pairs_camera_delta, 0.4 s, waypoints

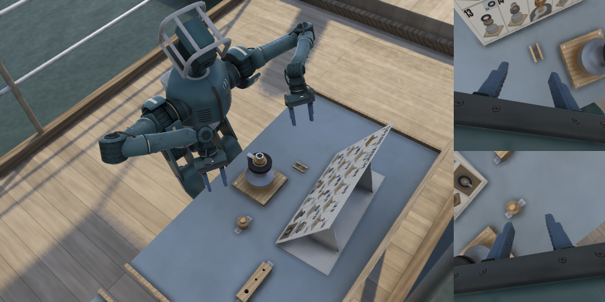R -36 125 1498, 23 90 37, -94 31 -17, 50. L 310 -126 1681, 20 90 37, -96 27 -12, 65. Base. Camera 1458, -7 -62 -78

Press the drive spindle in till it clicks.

R: position x=-9 y=+18 z=-5 rotation rx=-0.2 ry=-0.1 rz=+0.3 | L: position x=+0 y=+0 z=+0 | base forward=+0 left=+0 turn_left=+0.0
